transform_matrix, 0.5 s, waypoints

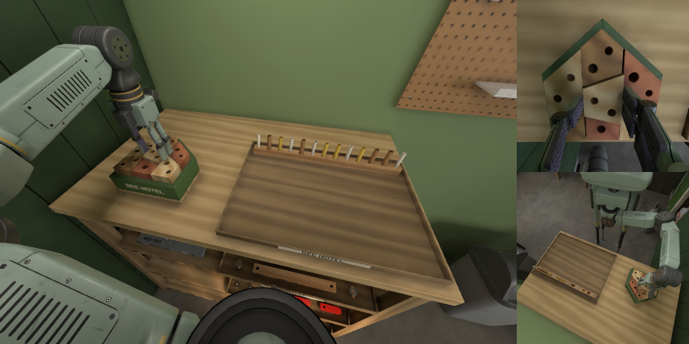R 658 306 112, 1 -1 -100, -19 -98 0, 55. Base. Head 2 45. Camera 238 3 450, 71 2 -70, 3 -100 0
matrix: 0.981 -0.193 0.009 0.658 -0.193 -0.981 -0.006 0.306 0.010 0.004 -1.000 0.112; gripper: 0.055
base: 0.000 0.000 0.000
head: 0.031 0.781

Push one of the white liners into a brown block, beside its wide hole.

matrix: 0.981 -0.193 0.008 0.658 -0.193 -0.981 -0.007 0.305 0.009 0.005 -1.000 0.113; gripper: 0.070
